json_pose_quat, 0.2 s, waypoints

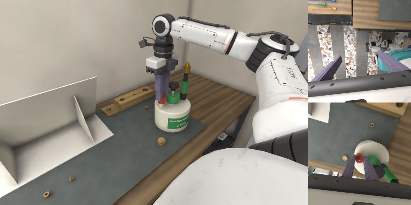R 422 -494 176, 0 0 -100, -5 -100 0, 28. L 230 340 371, 0 0 -100, 0 -100 0, 128. Base. Head -51 35. Camera 124 -69 504, 51 -64 -57, -78 -62 0
{"right": {"position": [0.422, -0.494, 0.176], "rotation": [0.001, 1.000, -0.023, 0.000], "gripper": 0.028}, "left": {"position": [0.230, 0.340, 0.371], "rotation": [0.000, 1.000, 0.001, 0.001], "gripper": 0.128}, "base": [0.000, 0.000, 0.000], "head": [-0.899, 0.611]}

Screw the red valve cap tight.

{"right": {"position": [0.422, -0.494, 0.173], "rotation": [0.001, 0.967, -0.256, 0.000], "gripper": 0.000}}
